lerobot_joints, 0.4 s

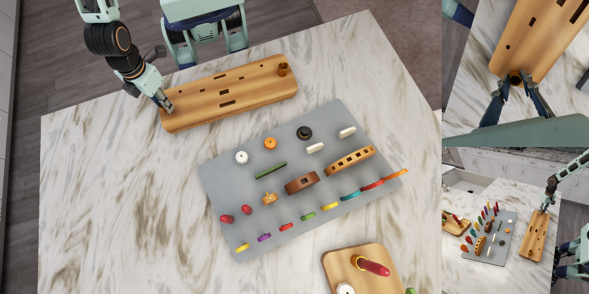R joints 28 24 7 120 -5 36 -157, 408 -154 70, 0 0 -100, 65 76 0, 29. Torso joints 438. Camera 811 76 700, -33 -11 -94, 16 97 -17
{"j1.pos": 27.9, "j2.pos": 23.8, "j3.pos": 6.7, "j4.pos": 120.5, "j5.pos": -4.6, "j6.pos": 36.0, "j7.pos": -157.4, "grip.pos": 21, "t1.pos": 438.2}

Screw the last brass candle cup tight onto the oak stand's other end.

{"j1.pos": 25.1, "j2.pos": 23.9, "j3.pos": 3.5, "j4.pos": 120.7, "j5.pos": -2.4, "j6.pos": 35.6, "j7.pos": -145.8, "grip.pos": 16, "t1.pos": 437.9}
